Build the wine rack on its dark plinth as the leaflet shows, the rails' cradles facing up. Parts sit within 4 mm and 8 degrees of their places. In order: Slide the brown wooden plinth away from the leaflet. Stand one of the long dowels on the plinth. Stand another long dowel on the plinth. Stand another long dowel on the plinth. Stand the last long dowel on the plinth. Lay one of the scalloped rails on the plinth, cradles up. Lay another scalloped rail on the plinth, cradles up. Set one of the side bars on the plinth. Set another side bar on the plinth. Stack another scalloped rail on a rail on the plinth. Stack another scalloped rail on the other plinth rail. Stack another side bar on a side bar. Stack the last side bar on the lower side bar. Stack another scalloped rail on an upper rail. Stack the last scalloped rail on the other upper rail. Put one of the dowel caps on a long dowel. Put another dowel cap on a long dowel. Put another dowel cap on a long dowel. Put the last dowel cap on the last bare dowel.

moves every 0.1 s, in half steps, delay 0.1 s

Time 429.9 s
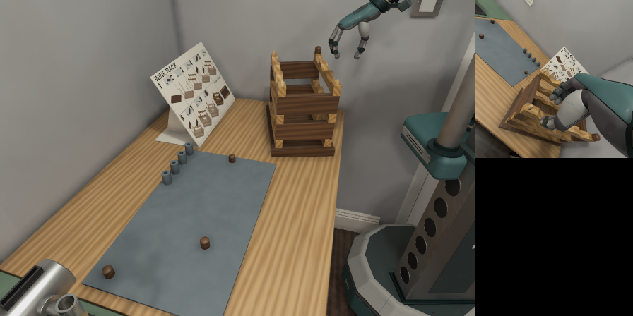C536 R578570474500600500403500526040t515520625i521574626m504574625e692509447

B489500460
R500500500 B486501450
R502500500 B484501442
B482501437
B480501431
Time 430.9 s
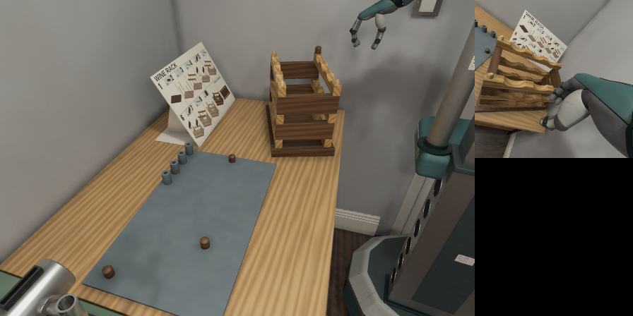C536 R602570499500600500425500567040t515520625i521574626m504574625e691509422

B478502424
B480502428
B481501432
B482501439
B484501446
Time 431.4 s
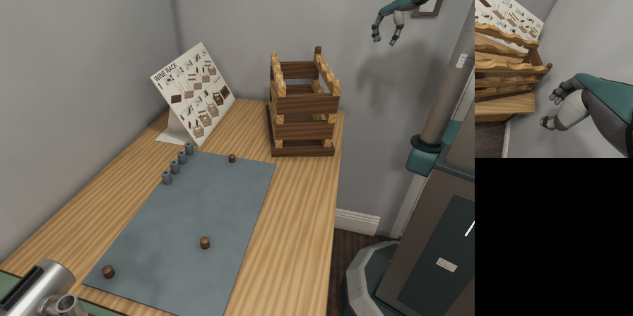C536 R619570507500600500444500583040t515520625i521574626m504574625e687509411

R500500500 B487501454
B490501463
B493501472
R500500500 B495500483
R498500500
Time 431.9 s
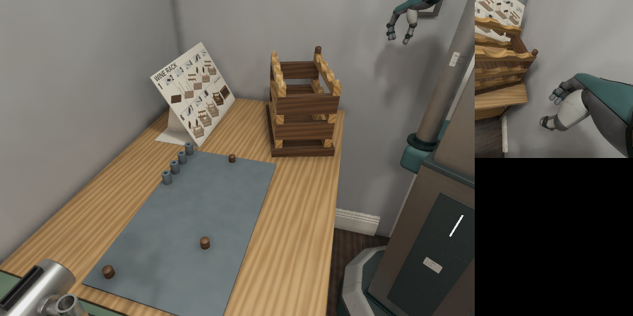C536 R631570509500600500459500591040t515520625i521574626m504574625e683509404

B495500505
B487500517
B477500531
B468499545
B460498556
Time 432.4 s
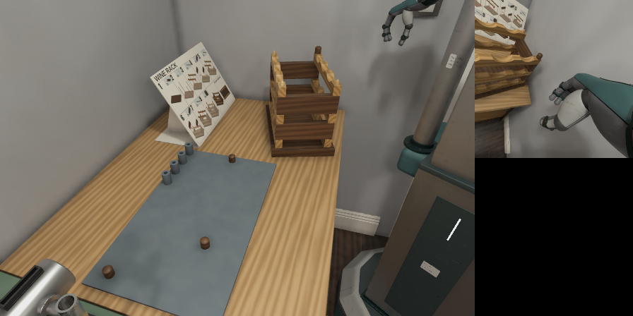C536 R619570502500600500454500589040t515520625i521574626m504574625e675509399

R498498498 B454498563
B449497569
B445496576
B443496578
R498500498 B442496577
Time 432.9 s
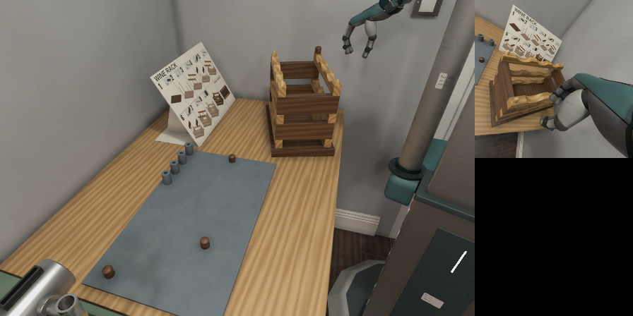C536 R576570469500600500433500574040t515520625i521574626m504574625e656509382

B443496576
B447496571
B452496565
R504500503 B457497556
B464498545
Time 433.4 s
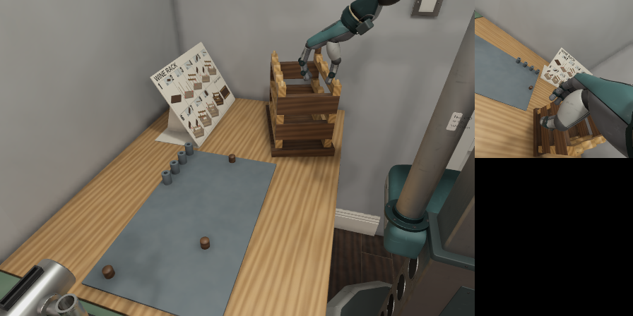C536 R544570426500600500417500556040t515520625i521574626m504574625e644509364

B473498534
B483499523
R502500502 B492499509
R501500504
R502500502
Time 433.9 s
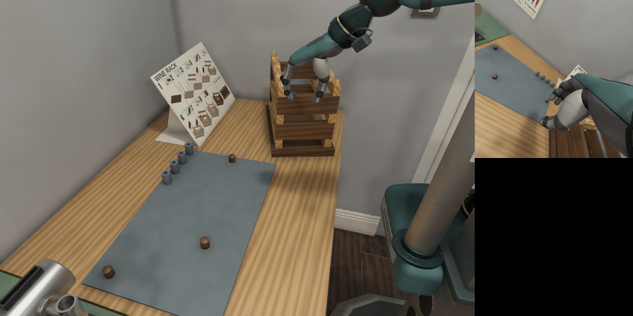C536 R533570404500600500411500546040t515520625i521574626m504574625e639509353

hold
hold
hold
R485522518500502500500 B500500500
R470544536500504500500
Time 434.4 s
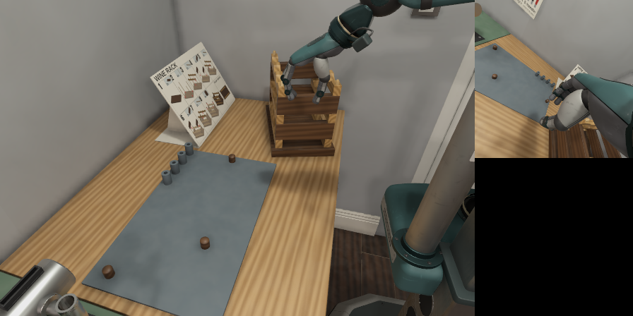C536 R533570404500600500411500546040t515520625i521574626m504574625e637509354

R458564550500506500500
R453572556500506500500
R451574557500506500500
R451576559502506502500
R452576562502506502500
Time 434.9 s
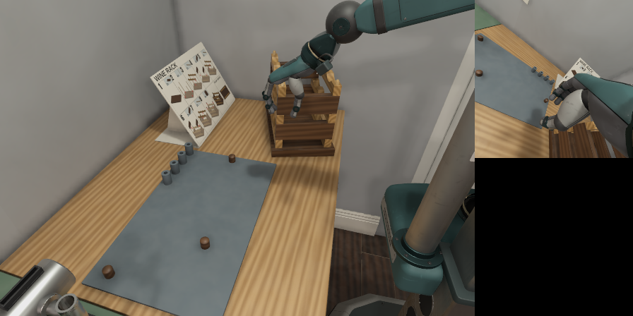C536 R522586416501600499414501550040t515520625i521574626m504574625e622509363

R452574562502506502500
R450576561
R451576559502504500500
R451576559500504500500
R452574562500504502500
